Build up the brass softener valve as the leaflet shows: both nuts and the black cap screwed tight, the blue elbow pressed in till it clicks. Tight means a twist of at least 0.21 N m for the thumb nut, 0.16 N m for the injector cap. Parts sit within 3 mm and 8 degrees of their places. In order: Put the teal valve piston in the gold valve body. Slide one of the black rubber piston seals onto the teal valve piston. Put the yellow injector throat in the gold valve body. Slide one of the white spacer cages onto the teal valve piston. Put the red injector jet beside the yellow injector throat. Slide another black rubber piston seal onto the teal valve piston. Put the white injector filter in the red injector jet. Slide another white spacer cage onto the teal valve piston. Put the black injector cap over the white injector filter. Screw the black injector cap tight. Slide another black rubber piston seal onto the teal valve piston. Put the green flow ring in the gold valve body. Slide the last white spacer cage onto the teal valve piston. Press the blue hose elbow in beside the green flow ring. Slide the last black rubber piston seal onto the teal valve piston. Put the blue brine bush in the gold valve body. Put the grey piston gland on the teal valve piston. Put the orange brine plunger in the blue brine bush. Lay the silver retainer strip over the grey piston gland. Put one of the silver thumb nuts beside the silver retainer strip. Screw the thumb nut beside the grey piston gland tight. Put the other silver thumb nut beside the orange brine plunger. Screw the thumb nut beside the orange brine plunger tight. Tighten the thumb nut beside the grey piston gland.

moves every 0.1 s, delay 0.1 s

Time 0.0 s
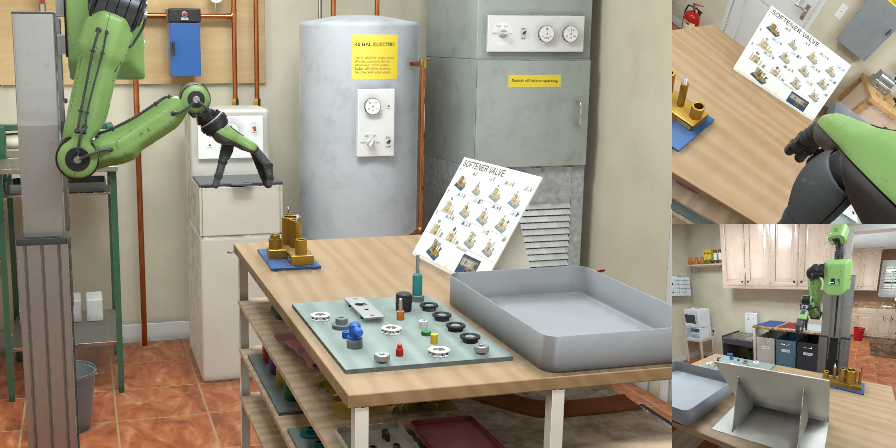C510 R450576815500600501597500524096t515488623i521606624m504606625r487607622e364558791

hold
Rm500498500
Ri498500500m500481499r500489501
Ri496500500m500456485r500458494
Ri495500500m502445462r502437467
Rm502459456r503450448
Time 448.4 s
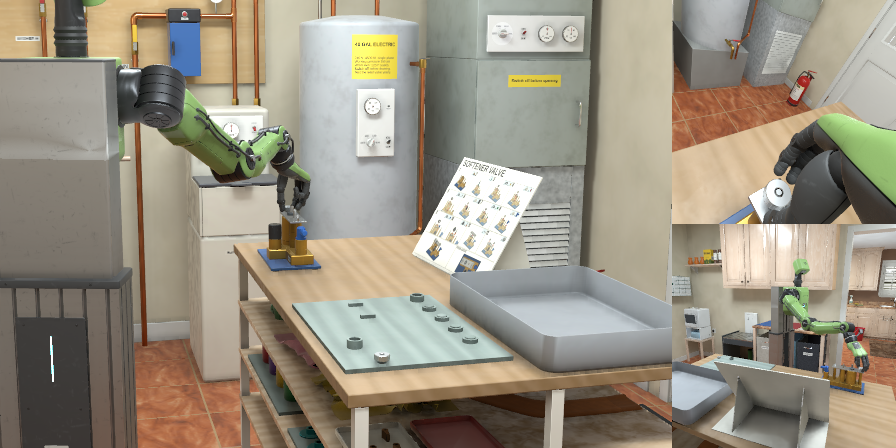C510 R474607918488599511569500573035t515522624i524572625m506572625r490540566e445565823

R496500503490477487500
R494499503490472484500
R494500502492474485500t500504500i499496500m500496500
R496499502495483490500t500505500i499495500m500495500
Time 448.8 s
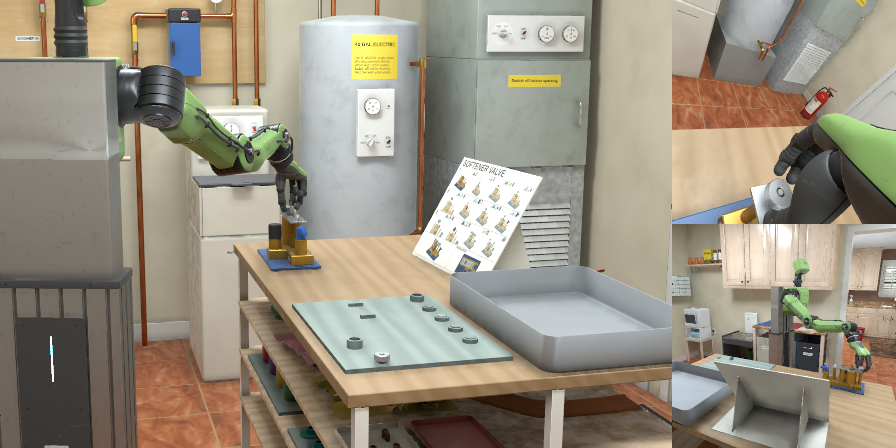C510 R473607919505600497542500591035t515522624i524572625m506572625r490540566e443560826

Rt500505500m500495500
Rt500505500i500495500m500495500
Rt500504500i500496500m500495500
Rt500499500i500495500m500494500
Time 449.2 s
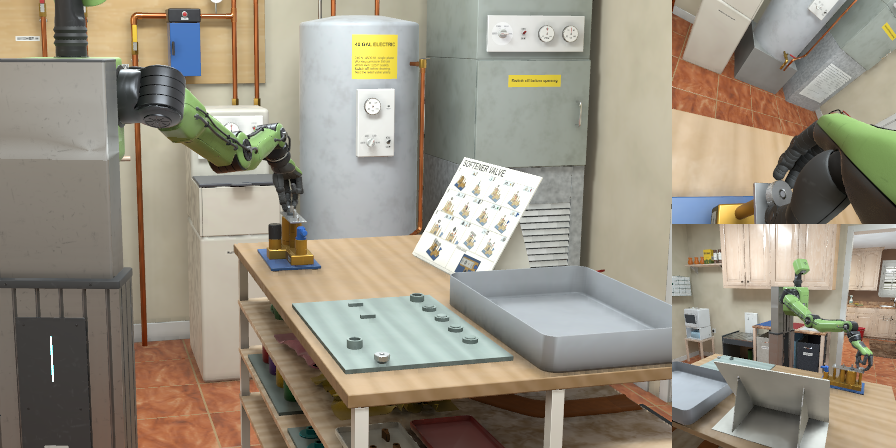C510 R472607919511599495533501594024t515527625i523566625m506566626r490540566e442560827

Rt500501499i501500500m500499499
Rt502519495i499493498m500492496r500500499
Rt504535486i498485494m499485492r500500497
Rt506545477i497479491m499478489
Rt505543478r500500497
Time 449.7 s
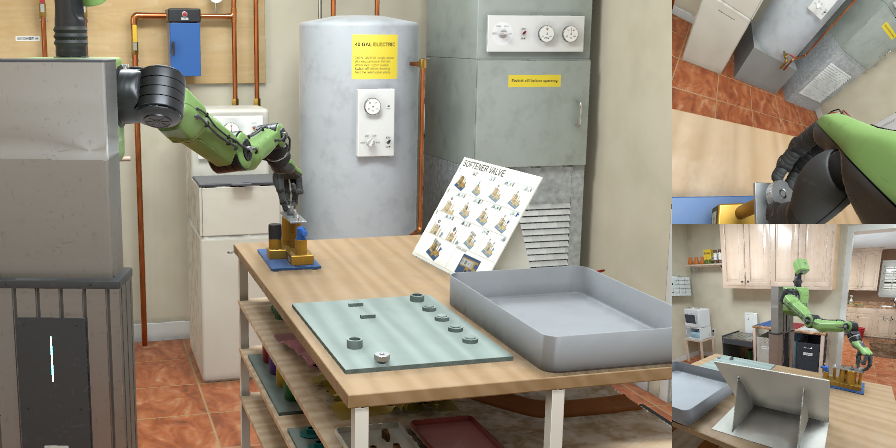C510 R472607919511599495533501594019t515530624i525562625m507565625r490540563e442560827

Rt505539481i496482493m498479490r500500497
R499500500501502501500t505543477i495481492m495477489
R502500499503512506500r500500497
R507500497506522512500t504537483i496484494m497480491
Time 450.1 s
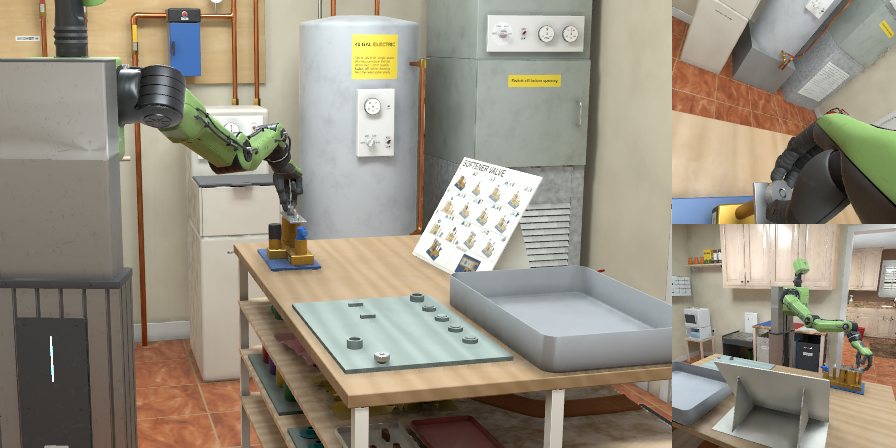C510 R472607919509600496536500593018t515530624i525562624m509565625r490540560e443560826

R508500495509527515500t504531487i496487495m496483492r500501497
R509500493510527514500t507535484i496485494m496481491
R508500494506518509500t510539481i496482493m496478489r500501498
Rt511542478i495478491m498477489r500501499
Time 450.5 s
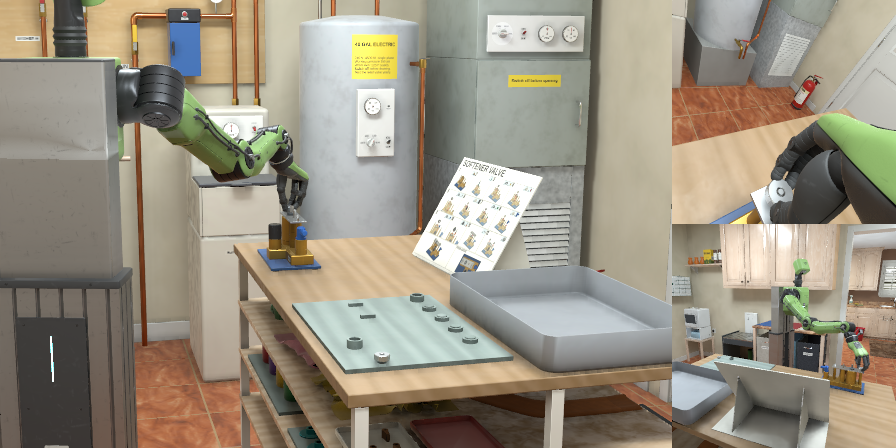C510 R473607918489599510567500574018t512531624i525564625m506563625r490541557e445565823

Rm499479490
R503499498i496475490m502487494r499501499
Ri497474489m502489494
hold
